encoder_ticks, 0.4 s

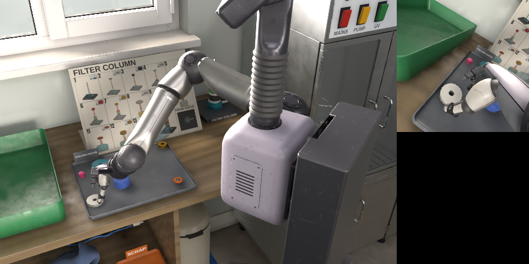R joints 105 9 52 104 47 62 -26, 513 81 38, 21 37 -91, 87 -48 0, 40, tips 13 3 105, 12 75 106, 5 37 62, -8 34 56. Torso joints 775. Base. Camera -243 683 811, 47 -71 -53, -83 -55 -1
3248,2146,2636,3229,2583,2751,1752,40,13,3,105,12,75,106,5,37,62,-8,34,56,775,0,0,2048

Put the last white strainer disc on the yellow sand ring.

3211,2122,2621,3190,2557,2741,1768,40,13,3,105,13,76,106,5,37,62,-8,34,56,775,0,0,2048
